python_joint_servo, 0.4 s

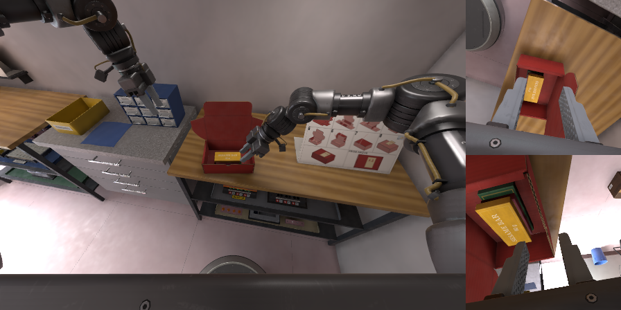R joints 95 26 -108 99 -41 12 76, 536 -43 135, -1 56 -83, -100 -1 0, 36. L joints 124 29 -121 79 -72 40 51, 598 262 320, 0 -21 -98, 100 1 0, 39. Torso joints 731. Base. Head 0 50. Camera 128 0 623, 64 0 -77, 0 -100 0
right.servo_j([1.657, 0.458, -1.887, 1.726, -0.710, 0.205, 1.326])
right.gripper.move(0.036)
left.servo_j([2.165, 0.500, -2.115, 1.376, -1.259, 0.691, 0.884])
left.gripper.move(0.039)
torso.move(0.731)
base.move(0.000, 0.000, 0.000)
head.move(-0.001, 0.872)

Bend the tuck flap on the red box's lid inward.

right.servo_j([1.548, 0.410, -1.909, 1.657, -0.666, 0.143, 1.262])
right.gripper.move(0.029)
left.servo_j([2.069, 0.354, -2.041, 1.258, -1.193, 0.645, 0.970])
